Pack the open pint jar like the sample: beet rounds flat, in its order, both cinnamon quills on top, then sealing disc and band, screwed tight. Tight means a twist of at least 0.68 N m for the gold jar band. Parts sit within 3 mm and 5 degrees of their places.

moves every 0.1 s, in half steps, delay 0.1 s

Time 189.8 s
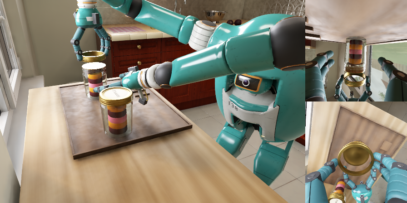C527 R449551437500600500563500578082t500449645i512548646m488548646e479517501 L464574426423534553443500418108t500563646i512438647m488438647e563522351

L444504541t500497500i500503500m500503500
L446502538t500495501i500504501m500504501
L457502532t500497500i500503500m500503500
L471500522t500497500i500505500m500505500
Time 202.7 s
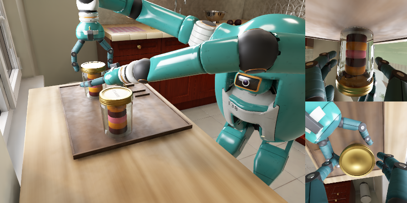C527 R449561437500600500405500469097t500443646i512558647m488557647e479517503 L449575436422534553443500418095t500556646i512444646m488444646e555530369

Ri500499500 Li500502500m500501500
hold
R500498500 Lt500503499i500497500m500497500
R500488500 L508500497t500506499i500494500m500494500
R500476500 L516500489t500506500
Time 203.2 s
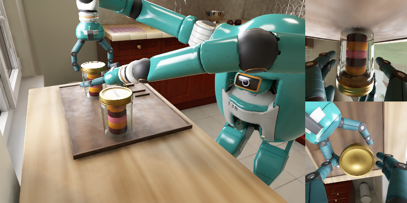C527 R449561437500600500405500469096t500443646i512557647m488557647e479517503 L449575436423534553443500418098t500558646i512443647m488443647e555530369

R500458500 L534496475t500504500
R500442500 L552494462
R502430498 L568488451
R502426498 L577482445
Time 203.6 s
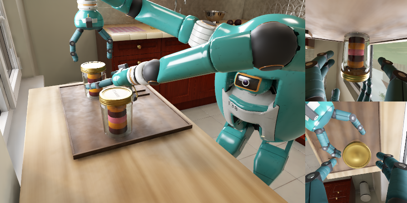C527 R449550437500600500405500469096t500443646i512557647m488557647e479516501 L458574430422534553444500417107t500563645i512439647m488438647e558526360

R500440500e499482482 L568480451e543458437
R500460502 L550484464
R500480502 L525490483
hold
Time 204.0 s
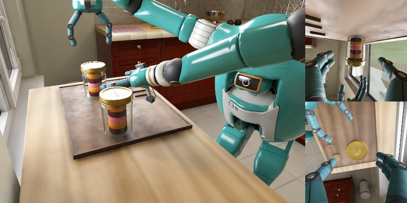C527 R449539437500600500405500469096t500443646i512557647m488557647e479513497 L472570421422534553444500417107t500563645i512439647m488438646e567517347

L500500500
hold
hold
hold
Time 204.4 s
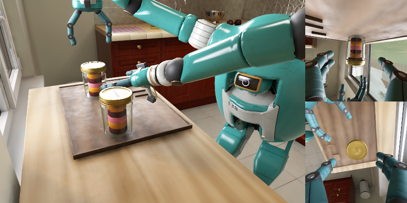C527 R449539437500600500405500469096t500443646i512557647m488557647e478513497 L472570421422534553443500418107t500563645i512439647m488438646e568517346

hold
hold
hold
hold
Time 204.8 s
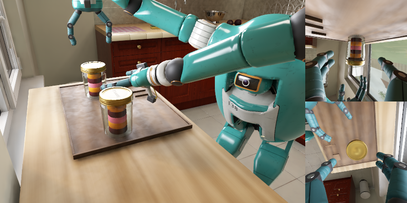C527 R449539437500600500405500469096t500443646i512557647m488557647e478513497 L472570421422534553443500418107t500563645i512439647m488438646e568517346

done
